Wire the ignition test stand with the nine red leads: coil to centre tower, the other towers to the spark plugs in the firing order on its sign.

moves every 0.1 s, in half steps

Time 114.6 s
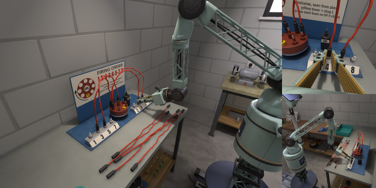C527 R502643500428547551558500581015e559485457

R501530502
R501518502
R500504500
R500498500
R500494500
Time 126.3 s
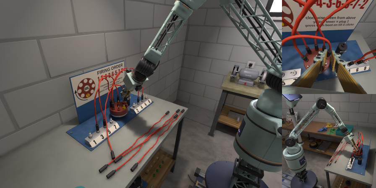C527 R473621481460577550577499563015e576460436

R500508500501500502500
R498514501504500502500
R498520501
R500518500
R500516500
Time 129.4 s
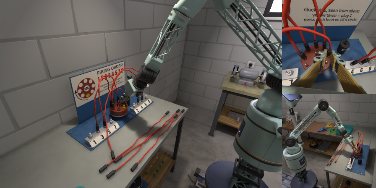C527 R473629481458575552577499564015e571465436

hold
hold
R500500500501500502511
hold
hold
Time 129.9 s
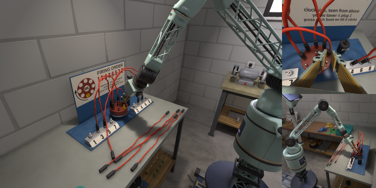C527 R473629481458574552577500564025e571465435

R500500500499500498500
hold
R506488494
R515468483499502498500
R528446470496500500500
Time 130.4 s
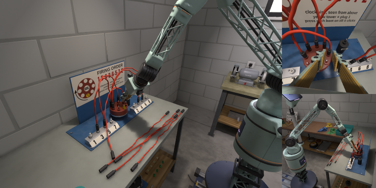C527 R476624479458575551577500563027e573463435

R538434459490498504500
R549434454479498508500
R557444452463500512500
R559464451452502510500
R549486443446502504500
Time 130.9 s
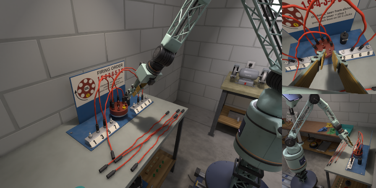C527 R489610465451582529576525560027e593443436

R527508435445504499500
R506524432445504495500
R489532434448502493500
R479532445452500492500
R477528448455500488500
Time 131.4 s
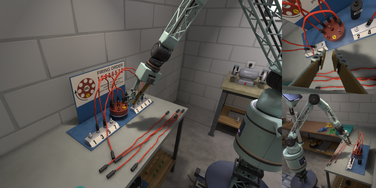C527 R488616448455589493580544541027e594443445

R468528442454500484500
R462536436451500479500
R457540433452500473500
R455540429455498470500
R457540428462494467500
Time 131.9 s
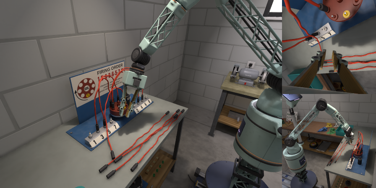C527 R478625430477588458590535524027e577460452

R456542431469492465500
R459542431476492466500
R460540433481492467500
R463536434488490470500
R463540434494490473500
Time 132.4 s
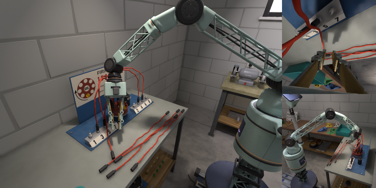C527 R467635412510583446595508529027e554491449

R464540433499490479500
R469536439500492488500
R475530450498494497500
R487518473
R496508490
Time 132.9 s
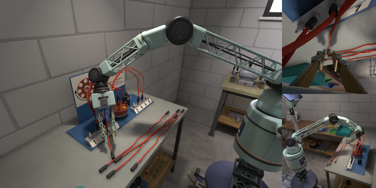C527 R461642400521582447594499535027e544511439

hold
hold
hold
hold
R506510480
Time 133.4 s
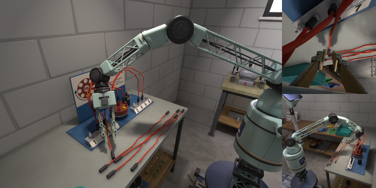C527 R461642400519582446594500534027e544510440

R513522461
R517530452503498501500
R515532457
R512532464
R512532474
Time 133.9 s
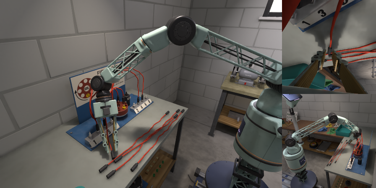C527 R465650389519583447594501535027e544511433

R506528484
R504524491
R501520494
R501512497502498499473
R502508499
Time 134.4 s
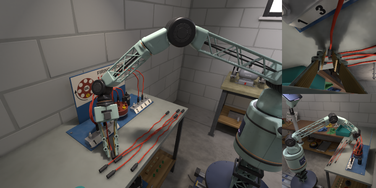C527 R465655387518583448594501535020e543512431

hold
hold
hold
hold
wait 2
R502478499499498498500
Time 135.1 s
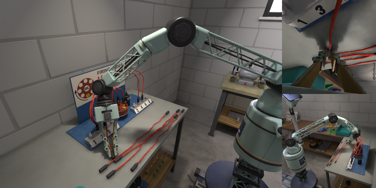C527 R465655387518583448594501535015e544512431

R502448499498498501500
R500422500497494507500
R500410500494492513500
R499394503492488524500
R500384507491486534500
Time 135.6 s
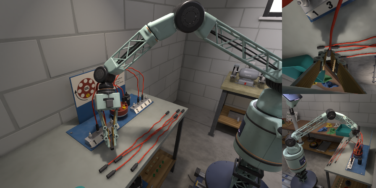C527 R465634387511583445591514540015e551494433

R498384511494488539500
R492388514500490540500
R487390517506492543500
R481392522511492547500
R474394526517494549500
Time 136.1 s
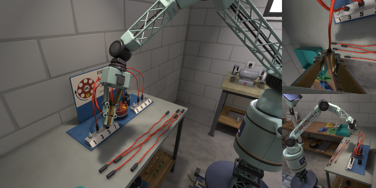C527 R463603391482582446573548548015e572463435

R470398531520496546500
R466406536525496546500
R462412541529498546500
R463424550533502541500
R465438565536504539500
